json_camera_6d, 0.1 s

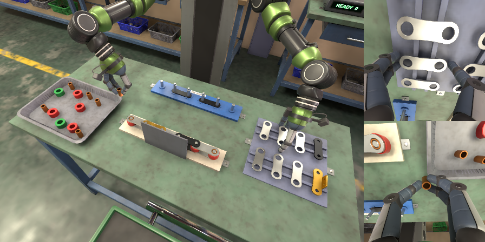R -234 -118 745, -2 62 78, -93 -30 22, 7, tips 0 -12 145, 12 14 147, -12 12 146. L 365 54 704, -1 61 79, -39 73 -56, 98, tips 0 58 145, 12 -57 146, -12 -57 147. Base. Camera 1439, 2 -62 -78
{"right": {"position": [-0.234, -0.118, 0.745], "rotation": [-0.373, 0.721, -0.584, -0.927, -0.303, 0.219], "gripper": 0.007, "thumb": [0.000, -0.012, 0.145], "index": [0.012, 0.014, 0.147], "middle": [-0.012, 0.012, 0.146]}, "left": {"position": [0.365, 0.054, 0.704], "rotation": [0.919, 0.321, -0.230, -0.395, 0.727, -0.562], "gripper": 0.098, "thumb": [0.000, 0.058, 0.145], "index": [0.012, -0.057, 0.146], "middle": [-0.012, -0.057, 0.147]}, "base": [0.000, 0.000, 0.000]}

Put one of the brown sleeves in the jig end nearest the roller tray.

{"right": {"position": [-0.182, -0.148, 0.763], "rotation": [-0.274, 0.749, -0.603, -0.961, -0.226, 0.157], "gripper": 0.000, "thumb": [0.000, -0.007, 0.143], "index": [0.012, 0.008, 0.145], "middle": [-0.012, 0.006, 0.144]}, "left": {"position": [0.365, 0.054, 0.704], "rotation": [0.919, 0.321, -0.230, -0.395, 0.727, -0.562], "gripper": 0.098, "thumb": [0.000, 0.058, 0.146], "index": [0.012, -0.057, 0.146], "middle": [-0.012, -0.057, 0.147]}, "base": [0.000, 0.000, 0.000]}
